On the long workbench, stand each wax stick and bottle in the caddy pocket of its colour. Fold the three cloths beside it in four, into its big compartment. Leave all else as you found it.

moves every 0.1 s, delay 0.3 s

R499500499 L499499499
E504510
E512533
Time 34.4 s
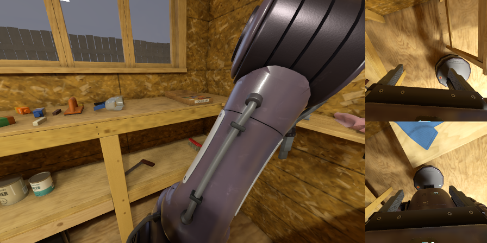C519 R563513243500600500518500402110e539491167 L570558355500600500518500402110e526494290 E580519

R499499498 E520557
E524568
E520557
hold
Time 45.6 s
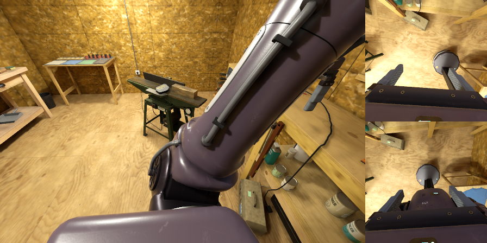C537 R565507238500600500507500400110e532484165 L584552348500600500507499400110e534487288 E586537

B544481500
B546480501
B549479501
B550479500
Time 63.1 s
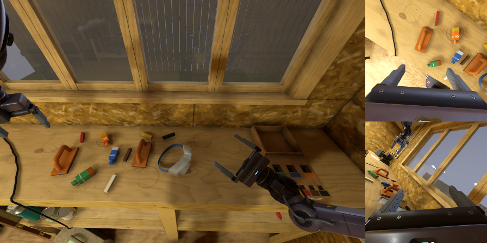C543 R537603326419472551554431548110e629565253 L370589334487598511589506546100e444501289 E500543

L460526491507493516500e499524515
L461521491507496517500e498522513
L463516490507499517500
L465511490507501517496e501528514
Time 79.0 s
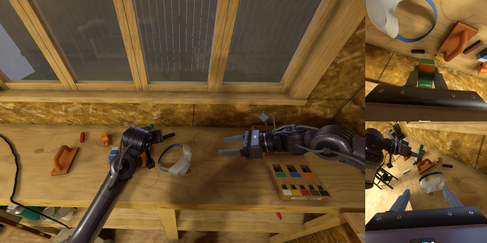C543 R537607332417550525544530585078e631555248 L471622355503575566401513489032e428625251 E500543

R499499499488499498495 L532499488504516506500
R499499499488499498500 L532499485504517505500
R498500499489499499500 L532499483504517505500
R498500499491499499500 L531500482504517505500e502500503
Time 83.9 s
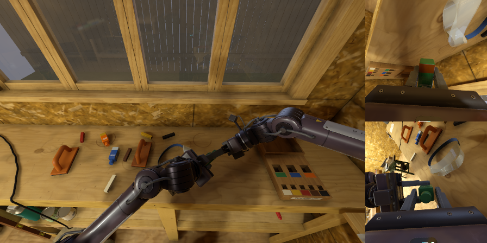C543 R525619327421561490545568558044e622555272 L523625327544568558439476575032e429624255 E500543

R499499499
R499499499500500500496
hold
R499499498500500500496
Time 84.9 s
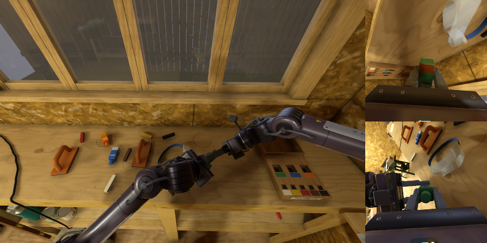C543 R525619327421561490545568558032e622555272 L523625327544568558439476575032e429624255 E500543

hold
hold
hold
hold
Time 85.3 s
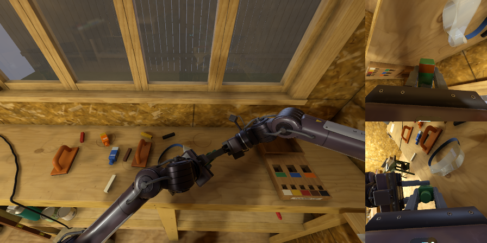C543 R525619327421561490545568558032e622555271 L523625326544568558439476575032e429624255 E500543

R499499499500500500505 L499500498
hold
hold
hold
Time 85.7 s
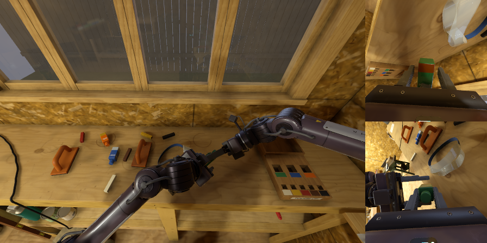C543 R525619327421561490545568558032e622555271 L523625327544568558439476575056e429624255 E500543

hold
Le497497508
Le494493517
Le493491520
Le494491520
Le494490521
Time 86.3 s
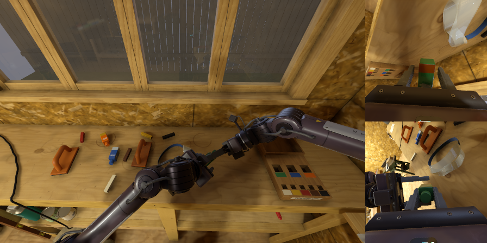C543 R525619327421561490545568558032e622555272 L523625326544568558439476575056e428623257 E500543

Le493488522
L500499498500501500500e492485523
Le492483524
L499500499e492481524
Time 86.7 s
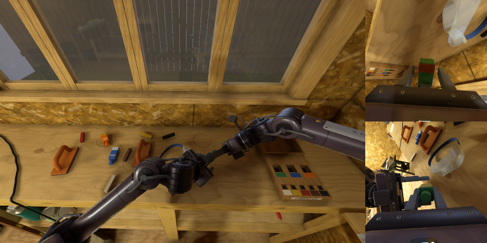C543 R525619327421561489545568558032e622555271 L523625326544568558438476575056e424619266 E500543

Le491478525
Le492476525
Le493474524
L499499498e493472524
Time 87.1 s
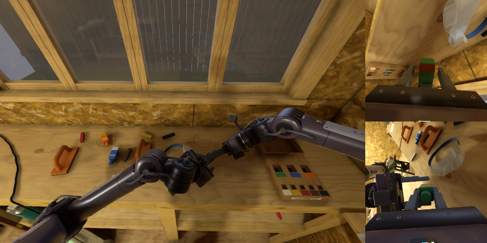C543 R525619327421561490545568558032e622555271 L523625326545568558439476575056e420611276 E500543

Le494470523
Le496469521
L498499498e497474516
R501497500 L496499497e497487506
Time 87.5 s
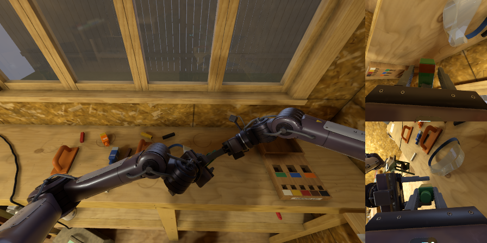C543 R525619327421561490545568558032e622555271 L523625326545568558439476575056e417599287 E500543

R504494501 L493498496e495496499
R508491502501500499500 L489497494500499500500
R512490503501501498500 L482497494500497500500
R518489504500502497500 L474497497499496499500
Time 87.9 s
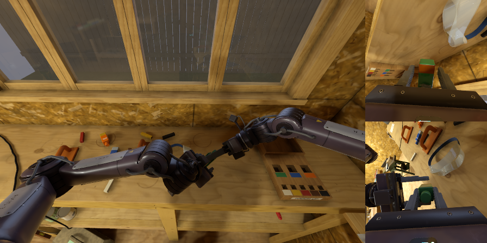C543 R526619327421561489545568558032e622555271 L523625326545568558439476575056e415590293 E500543

R524490506500504496500 L466497502499494499500
R530494506500507493500 L458498508498491499500
R536499505500509490500e506492487 L453500513498489499500
R539503503501510488500e506493485 L450500516498488499500
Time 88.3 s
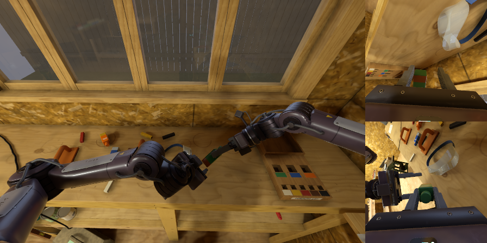C543 R532615329423563491548566558032e624553268 L515624325543568559436477573056e409589290 E500543

R541506502501512487500e507496483 L449501517498488498500
R541507502500512487500 L449501518498487498500
R542506503501512486500 L448500519497487499500
R542507503501512486500 L449501519497487499500
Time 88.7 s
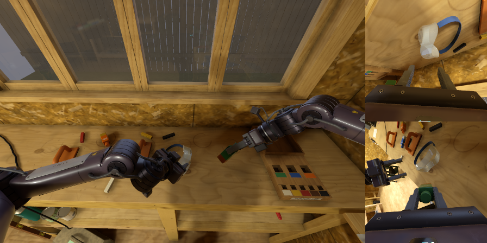C543 R548614332432573501563558551032e627550261 L495624330534570563425480563056e395584281 E500543

R543507502500512486500 L449502519498487498500
R543506502500513486500 L448502518497487499500
R542505502501513487500 L448502518496487499500
R543506502501512487500 L449504518495486498500
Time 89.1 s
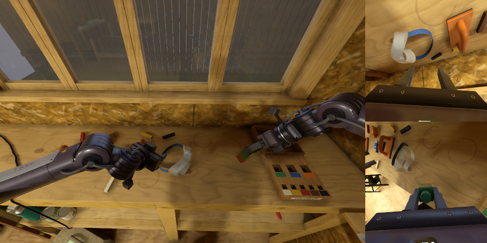C543 R567618333450585513582543537032e629550254 L473624339523572566413485547056e383577271 E500543

R543507501501512486500 L450506518494486498500
R542507501501512486500 L451506518493486499500
R539508501501511488500 L451507518492486499500
R534511501500510490500 L453509517491487498500
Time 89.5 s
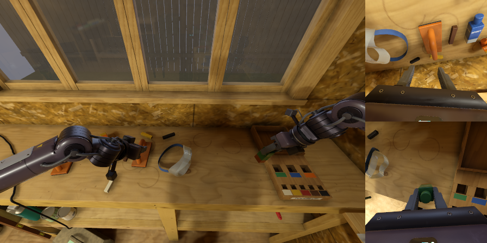C543 R587621335471593522595524520032e631551250 L450626348511575565405489529056e377571263 E500543

R526515500500508492500 L457511513490489498500
R516519499501505494500 L463515509490491499500
R509520499501502496500 L471517505491494499500
R504517499500501498500 L480516501492497499500
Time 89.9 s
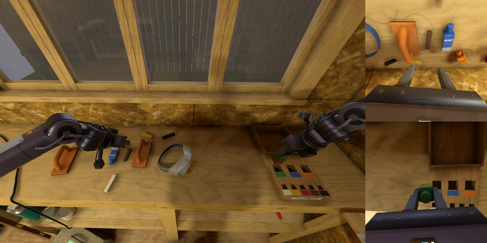C543 R604625336493596525600506503032e631552248 L428629356501583556401494510056e376570262 E500543

R501512499 L487513499493498499500
R500508498 L492509499495499499500
R500504498 L496505499
hold
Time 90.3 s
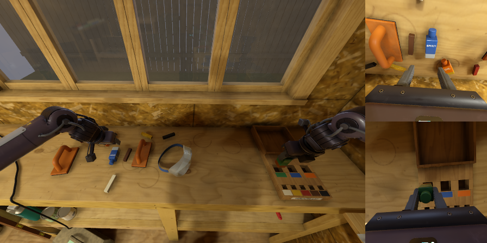C543 R610634336501597526600500498032e631553248 L415637359498590544400497501056e378571265 E500543

L499500498
R499499499
hold
hold
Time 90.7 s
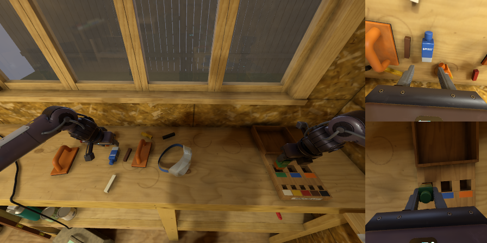C543 R610636336501597526600500498032e631553248 L413640359498592539400498500056e379572266 E500543

L500500499499499500500
L500502498
R500500499 L500504498498500500500
R501500498 L499506498497500500500
